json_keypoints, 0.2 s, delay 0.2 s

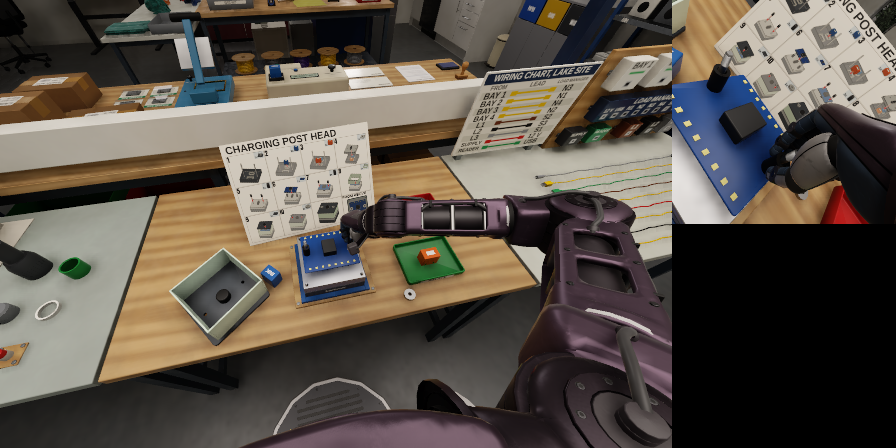R 464 -133 127, 0 0 -100, 94 33 0, 10, tips 12 26 105, 20 48 106, 5 51 105, -8 34 55, -18 33 50. Base. Head -13 52. Camera 125 -19 642, 61 -14 -78, -22 -98 0
{"arm": {"points": [464.0, -133.5, 247.0, 449.5, -138.0, 127.0, 478.1, -127.9, 127.0], "thumb": [12.4, 26.2, 104.6], "index": [20.1, 47.8, 105.5], "middle": [5.1, 50.6, 105.2], "ring": [-8.3, 33.6, 54.7], "little": [-18.1, 33.0, 49.6]}, "base": [0.0, 0.0, 0.000], "head": [-0.221, 0.899]}

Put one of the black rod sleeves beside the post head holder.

{"arm": {"points": [463.8, -134.5, 308.8, 454.2, -137.3, 188.8, 473.1, -130.6, 188.8], "thumb": [14.4, 41.2, 99.6], "index": [17.9, 39.1, 102.5], "middle": [5.2, 42.6, 102.2], "ring": [-8.3, 33.6, 51.4], "little": [-16.7, 33.1, 46.5]}, "base": [0.1, -0.1, 0.000]}
